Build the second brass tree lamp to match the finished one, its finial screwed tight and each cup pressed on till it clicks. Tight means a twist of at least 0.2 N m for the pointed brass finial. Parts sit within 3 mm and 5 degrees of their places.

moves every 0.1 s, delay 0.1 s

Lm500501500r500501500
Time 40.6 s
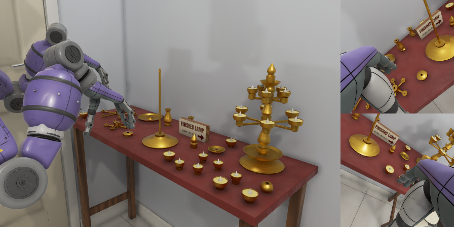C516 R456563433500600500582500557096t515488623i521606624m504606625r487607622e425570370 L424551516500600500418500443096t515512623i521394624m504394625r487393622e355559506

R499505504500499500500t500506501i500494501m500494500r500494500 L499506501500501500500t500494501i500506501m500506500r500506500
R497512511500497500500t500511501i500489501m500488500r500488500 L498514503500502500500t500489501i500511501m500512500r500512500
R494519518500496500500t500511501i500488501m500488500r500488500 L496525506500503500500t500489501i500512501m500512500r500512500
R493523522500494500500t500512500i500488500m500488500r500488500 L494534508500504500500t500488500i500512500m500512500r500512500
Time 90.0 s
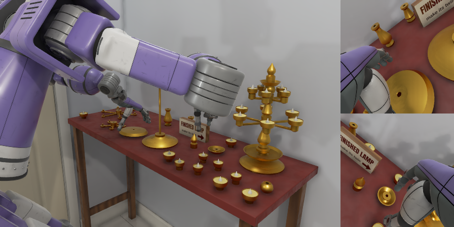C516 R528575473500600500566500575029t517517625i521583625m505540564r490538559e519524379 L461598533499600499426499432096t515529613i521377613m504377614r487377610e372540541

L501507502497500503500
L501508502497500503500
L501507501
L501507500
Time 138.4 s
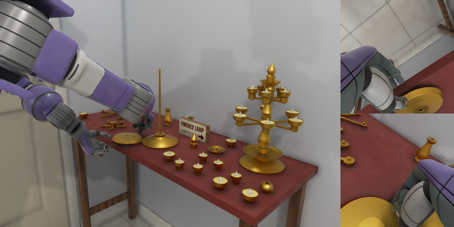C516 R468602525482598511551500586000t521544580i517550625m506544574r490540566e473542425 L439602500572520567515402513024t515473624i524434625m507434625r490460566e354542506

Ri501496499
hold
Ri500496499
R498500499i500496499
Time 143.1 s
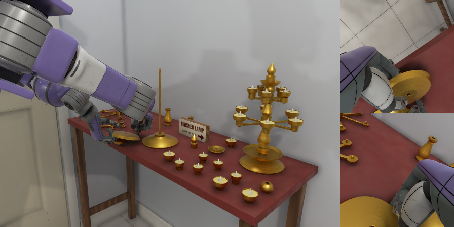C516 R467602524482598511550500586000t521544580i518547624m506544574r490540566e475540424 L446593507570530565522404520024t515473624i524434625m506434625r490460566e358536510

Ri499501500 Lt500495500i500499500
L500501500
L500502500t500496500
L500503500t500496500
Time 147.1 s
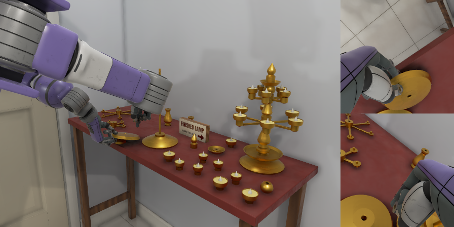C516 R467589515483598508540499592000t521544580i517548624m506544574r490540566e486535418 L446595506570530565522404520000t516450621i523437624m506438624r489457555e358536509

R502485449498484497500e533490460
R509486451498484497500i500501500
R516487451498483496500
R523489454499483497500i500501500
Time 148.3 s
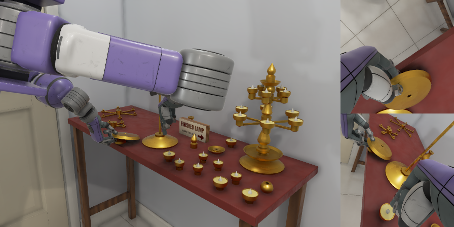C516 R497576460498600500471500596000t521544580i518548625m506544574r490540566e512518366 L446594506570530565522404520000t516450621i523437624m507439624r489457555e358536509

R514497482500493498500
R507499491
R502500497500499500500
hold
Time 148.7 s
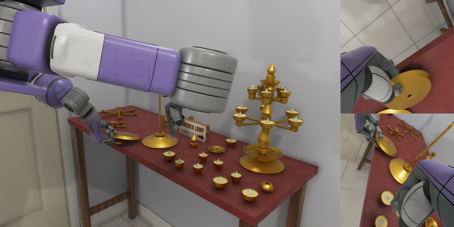C516 R502575453500600500464500593000t521544580i518548625m506544574r490540566e511517358 L446594507570530565522404520000t516450621i523437624m507439624r489457555e358536509

hold
L501495501499500501500
L502491501498500502500
L502489501498500502500
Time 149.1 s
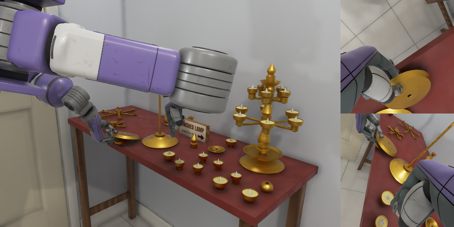C516 R502575453500600500463500593000t521544580i518548625m506544574r490540566e511517358 L446593507570531564523405521000t516450621i523437624m507439624r489457555e358536510

L501489501498500502500
L501489502498500502500
L502488502498500502500
L502489502498500502500
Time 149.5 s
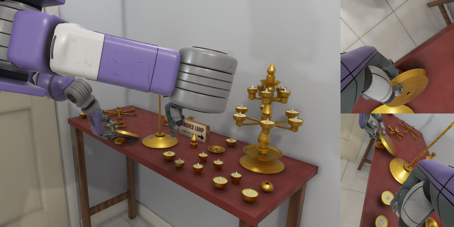C516 R502575453500600500463500593000t521544580i518548625m506544574r490540566e511517358 L447589507569536563526407524000t517451621i523437624m507439624r489457555e359533511

L502489502498500502500
L502489502498500502500
L502489502499500502500
L501493501
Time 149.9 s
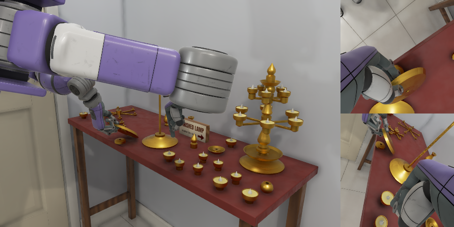C516 R502575453500600500463500593000t521544580i518548625m506544574r490540566e511517358 L448585508568540562529408527000t517451621i523437624m507439624r489457555e360531512

L500497500500500500500
hold
hold
hold
L502496501498500503500
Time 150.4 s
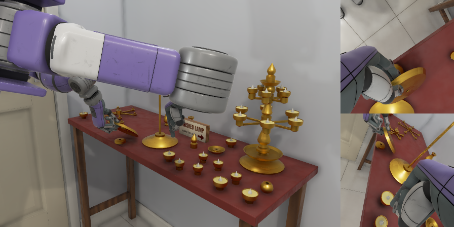C516 R502575453500600500463500593000t521544580i518548625m506544574r490540566e511517358 L448584508567541562530409528000t517451621i523437624m507439624r489457555e360530513

L503492503495500506500
L504488505491500509500
L505485506489500512500
L506484506488500514500
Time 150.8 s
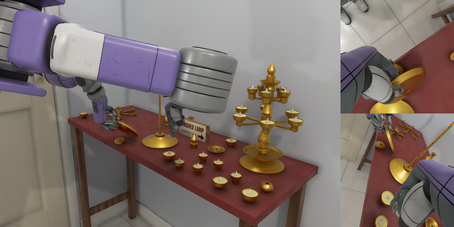C516 R502575453500600500463500593000t521544580i518548625m506544574r490540566e511517358 L449581509563551558538414535000t517451621i523437624m507439624r489457555e363527514

L506484506487499514500
L506485506487498511500
L505487505487495508500e516490502
L503489505486492506500
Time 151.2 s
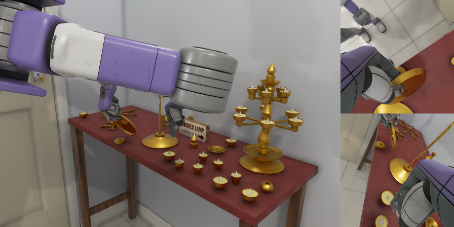C516 R502575453500600500463500593000t521544580i518548625m506544574r490540566e511517358 L451576512551573547552431550000t517451621i523437624m507439624r489457555e372523516

L502491505486490504500
L502492504486488503500
L502492504487487503500
L502492504488487503500
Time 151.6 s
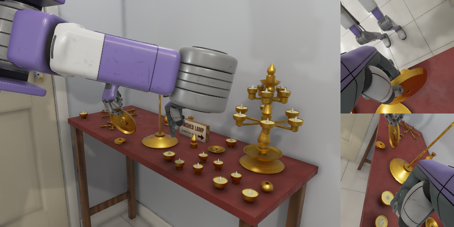C516 R502575453500600500463500593000t521544580i518548625m506544574r490540566e511517358 L451572513539585536548448571000t517451621i523437624m507439624r489457555e376521516

L502493504488486502500
L501495503491485499500
L500498501494484496500
L499499500494483495500
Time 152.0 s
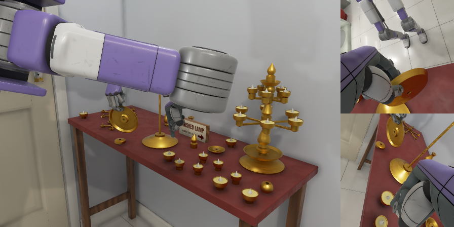C516 R502575453500600500463500593000t521544580i518548625m506544574r490540566e511517358 L452570514530591528532463587000t517451621i523437624m507440624r489457555e377521516

L499499500494483494500
L499499500495483494500
L499499500495483495500
L500499500494483495500e484500500
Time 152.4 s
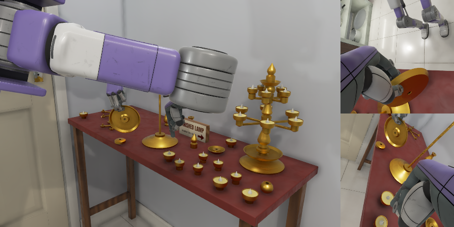C516 R502575453500600500463500593000t521544580i518548625m506544574r490540566e511517358 L452570515530591528506469595000t517451621i523437624m507440624r489457555e371523516

L500498500494483494500
L499498500494483494500
L500499500494483494500
L500499499494483494500
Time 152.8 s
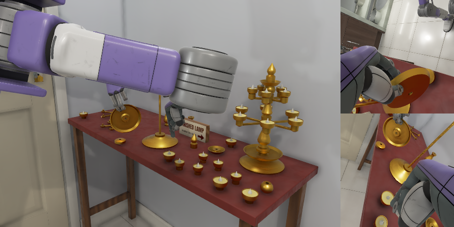C516 R502575453500600500463500593000t521544580i518548625m506544574r490540566e511517358 L452570515530591528479478595000t517451621i523437624m507440624r489457555e364523515

L500499500495483494500
L499499500495484495500
L499498500494483495500
L499498500494483494500
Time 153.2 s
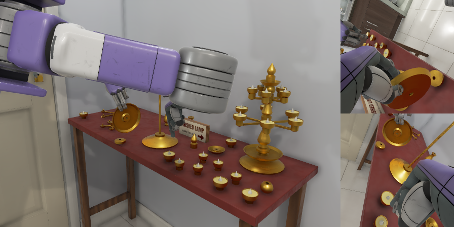C516 R502575453500600500463500593000t521544580i518548625m506544574r490540566e511517358 L452570515530591528454488588000t517451621i523437624m507440624r489457555e357524514

L500499499495483494500
L500499499495483494500
L500498500494483494500e486495497
L500499500494483494500
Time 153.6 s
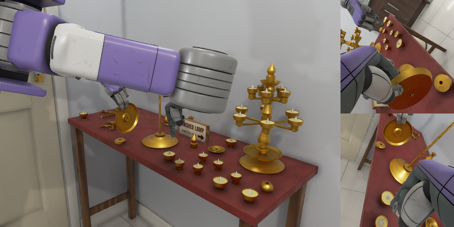C516 R502575453500600500463500593000t521544580i518548625m506544574r490540566e511517358 L452570515530591528432500573000t517451621i523437624m507440624r489457555e350524513

L499499500494483495500
L499499499494483495500
L500498500495483494500
L500499500495483494500
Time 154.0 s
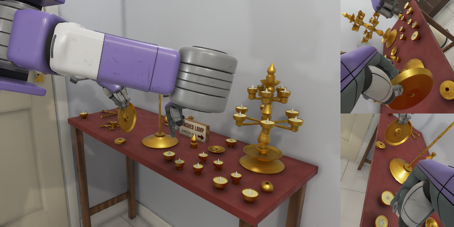C516 R502575453500600500463500593000t521544580i518548625m506544574r490540566e511517358 L451570515529592527416511553000t517451621i523438624m507440624r489457555e345523511

L500499500494483494500
L500498499494483494500
L500498499494483494500
L499499500495483495500
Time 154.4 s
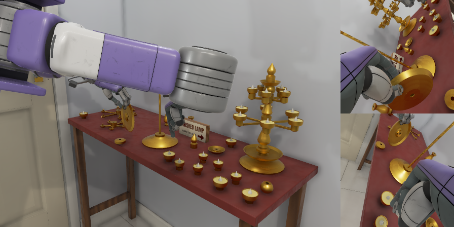C516 R502575453500600500463500593000t521544580i518548625m506544574r490540566e511517358 L452570515530591528407522528000t517451621i523438624m507440624r489457555e341524510

L499499500495482495500
L500498500494483494500
L500499499494483494500
L500499500495483495500
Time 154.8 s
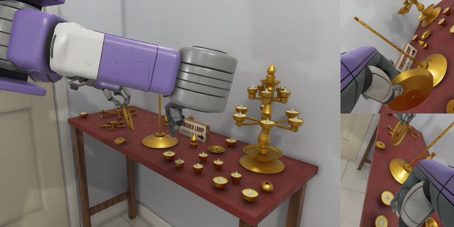C516 R502575453500600500463500593000t521544580i518548625m506544574r490540566e511517358 L451570515530591527405531501000t516451621i523438624m507440624r489457555e339528507

L500499500495482494500
L500498500495482493500e502517493
L500499498496483493500
L500498498498484491500
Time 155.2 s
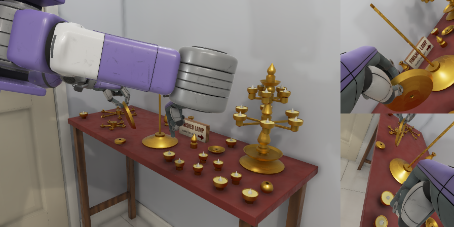C516 R502575453500600500463500593000t521544580i518548625m506544574r490540566e511517358 L451570515531591528411538474000t516451621i523438624m507440623r489457555e340535504

L499498498499484490500
L499498497499485489500
L499499497499486490500
L500499498499488491500
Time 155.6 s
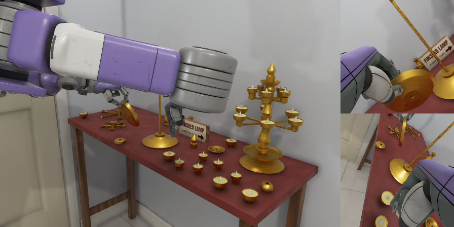C516 R502575453500600500463500593000t521544580i518548625m506544574r490540566e511517358 L451569514536587533426548453000t516451621i523438624m507440623r489457555e341545498

L500499499499491493500
L500499499500495497500
hold
hold
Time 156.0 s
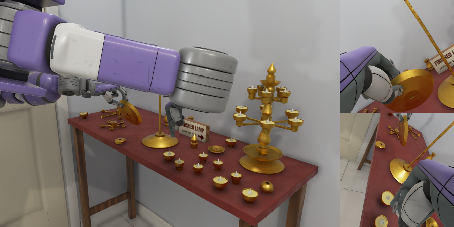C516 R502575453500600500463500593000t521544580i518548625m506544574r490540566e511517358 L451569514540584536438554443000t516451621i523438624m507440623r489457555e342553493

hold
L499499500503500497500
L499499499506500495500
L499499497508500492500e492505490
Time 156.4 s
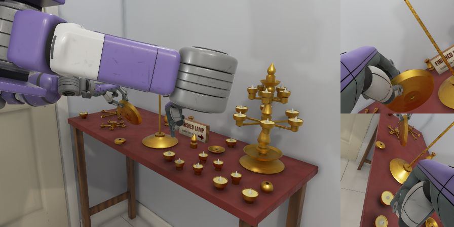C516 R502575453500600500463500593000t521544580i518548625m506544574r490540566e511517358 L452569514541583538439556444000t516451621i523438624m507440623r489457555e342553492

L499499496511501490500
L499499496512501489500
L499499496512500489500
L499499496513500489500
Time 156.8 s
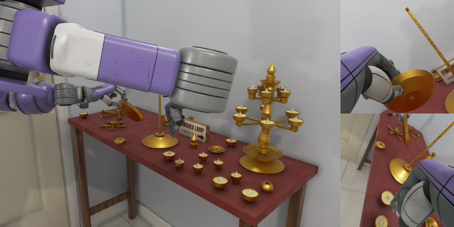C516 R502575453500600500463500593000t521544580i518548625m506544574r490540566e511517358 L452568513551571549447571453000t516451621i523438624m507440624r489457555e338556486

L499500497513500489500
L499500497512500489500
L499500497512500489500e500510483
L499499497513500489500
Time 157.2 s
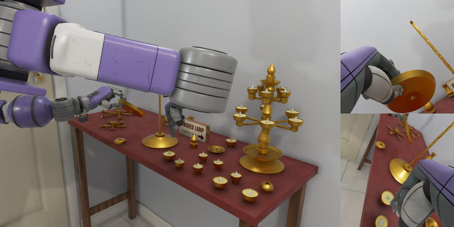C516 R502575453500600500463500593000t521544580i518548625m506544574r490540566e511517358 L452568512561552560459585467000t516451621i523438624m507440624r489457555e336563476

L500499497513500489500
L500499497513500489500
L500498497513500489500
L500498497512500489500
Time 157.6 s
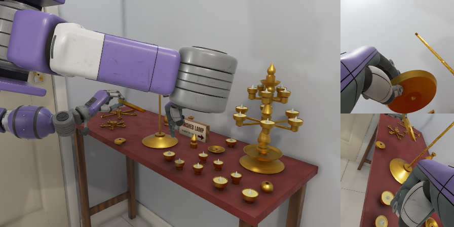C516 R502575453500600500463500593000t521544580i518548625m506544574r490540566e511517358 L452567511567530567473595484000t516451621i523438624m507440624r489457555e338566472

L501498497512500489500
L501498497512500489500t501478489i499511496m498515493
L501498497513500489500
L501499498513500489500
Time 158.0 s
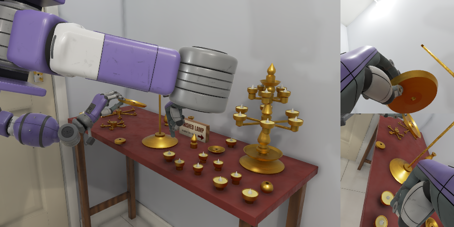C516 R502575453500600500463500593000t521544580i518548625m506544574r490540566e511517358 L452566510570507571489599501000t516451621i523438624m507439624r489457555e343567473

L501499498512501489500
L501499498510501491500t503478487
L501498499507500494500
hold
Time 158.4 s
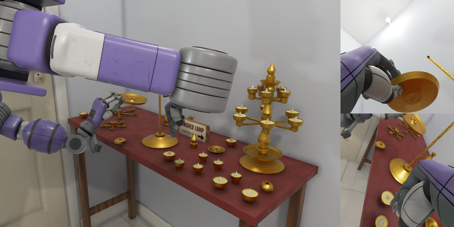C516 R502575453500600500463500593000t521544580i518548625m506544574r490540566e511517358 L452565509571485569503598518000t515451621i523438624m506439624r489457555e350569475

L500499500501500499500
hold
hold
L501489500500500498500
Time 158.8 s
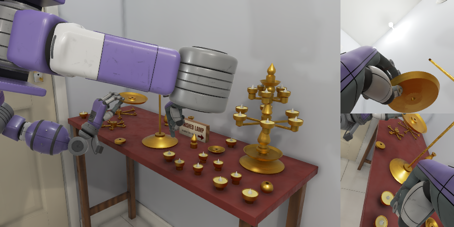C516 R502575453500600500463500593000t521544580i518548625m506544574r490540566e511517358 L452565509570481569506598521000t515451621i523438623m506439624r489457555e351569475

L502479500499500497500
L502473500499500496500t504478489
L501473499499500496500
L501472500499500496500
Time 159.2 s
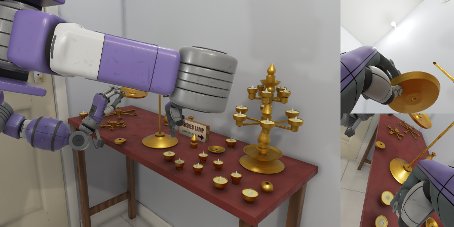C516 R502575453500600500463500593000t521544580i518548625m506544574r490540566e511517358 L453558509570480569509598519000t515451621i523439623m506439624r489457555e351569476

L502472500498500497500
L502472499499500497500
L502473499499500496500t505477488
L503472500499500496500
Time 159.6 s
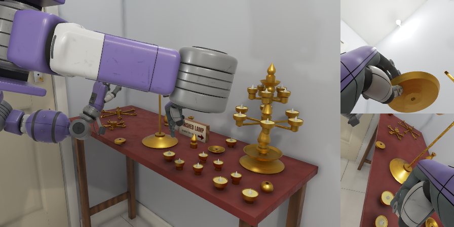C516 R502575453500600500463500593000t521544580i518548625m506544574r490540566e511517358 L454546509569479570513598517000t515452621i523439623m506439625r489457555e350568477

L504472499498500496500
L508475498498500496500e511505496
L512478496499500496500
L516483495
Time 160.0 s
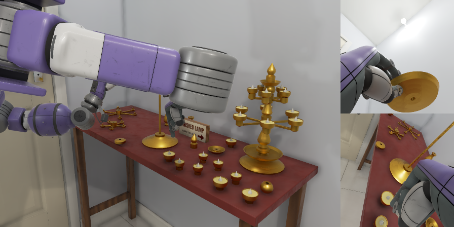C516 R502575453500600500463500593000t521544580i518548625m506544574r490540566e511517358 L456535509567478571518598514000t515451622i523438623m506439625r489457555e353569476

L519488495
L521493494
L521497494
L522499493
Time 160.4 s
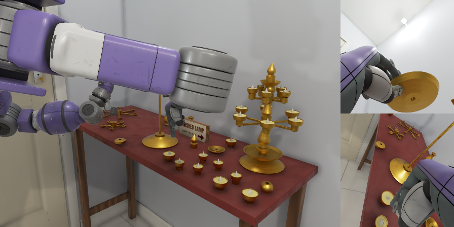C516 R502575453500600500463500593000t521544580i518548625m506544574r490540566e511517358 L464529507567477571519597513000t515451622i523438623m506439625r489457555e361571475

L522500493
L521501494
L521501494t505477487i499510497m499517491
L520500494
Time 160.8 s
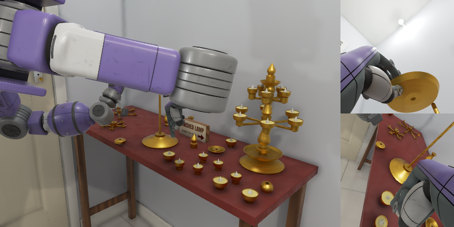C516 R502575453500600500463500593000t521544580i518548625m506544574r490540566e511517358 L473530504567477571519597513000t515451622i523438623m506439625r489457555e371573474

L517499495
L509499497t506477487m501515492
hold
hold
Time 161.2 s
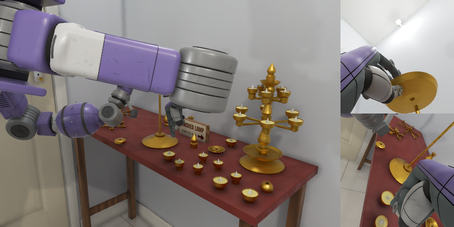C516 R502575453500600500463500593000t521544580i518548625m506544574r490540566e511517358 L480530502567477571519597513000t515452622i524438624m504439624r489457555e378573472

hold
hold
L500502500
L500504499501500501500
